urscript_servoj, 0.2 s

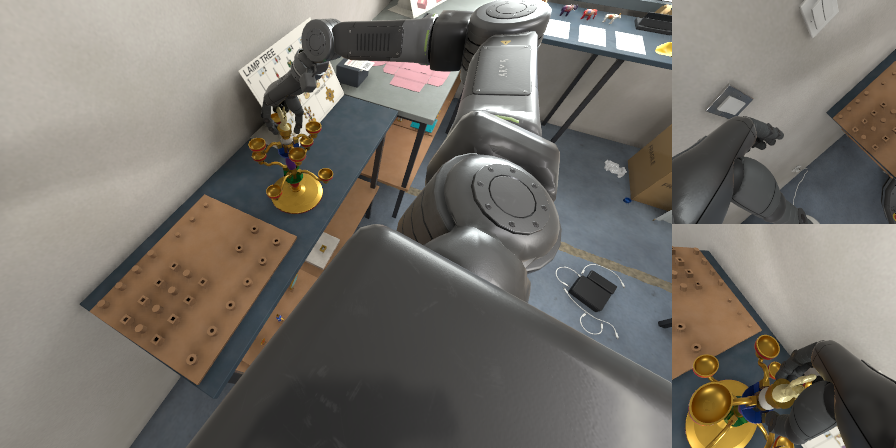R joints 101 80 -112 90 109 -46 -29, 463 -456 257, -1 0 -100, 87 49 -1, 37, tips 15 21 125, 24 73 126, 7 72 126, -10 41 66, -22 39 59. L joints 101 44 -57 94 83 -115 46, 445 241 541, -26 0 -97, -97 0 26, 96, tips 15 12 123, 21 -106 124, 4 -106 125, -13 -107 122, -28 -104 102. Torso joints 382. Base. Head -55 57. Camera 32 -59 701, 31 -44 -84, -82 -58 0
servoj([1.7687, 1.4036, -1.9559, 1.5649, 1.8994, -0.7944, -0.4984]) # right
rq_move(158) # right
set_thumb([0.015, 0.021, 0.125]) # right
set_index([0.024, 0.073, 0.126]) # right
set_middle([0.007, 0.072, 0.126]) # right
set_ring([-0.010, 0.041, 0.066]) # right
set_little([-0.022, 0.039, 0.059]) # right
servoj([1.7659, 0.7721, -0.9972, 1.6339, 1.4519, -2.0145, 0.7967]) # left
rq_move(0) # left
set_thumb([0.015, 0.012, 0.123]) # left
set_index([0.021, -0.106, 0.124]) # left
set_middle([0.004, -0.106, 0.125]) # left
set_ring([-0.013, -0.107, 0.122]) # left
set_little([-0.028, -0.104, 0.102]) # left
set_torso([0.382])
set_base([0.000, 0.000, 0.0000])
set_head([-0.9579, 0.9944])

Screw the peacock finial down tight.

servoj([1.6791, 1.3077, -1.8716, 1.3491, 2.2175, -1.0219, -1.0994]) # right
rq_move(159) # right
set_ring([-0.010, 0.040, 0.065]) # right
set_little([-0.021, 0.039, 0.059]) # right
set_base([0.000, 0.000, 0.0002])
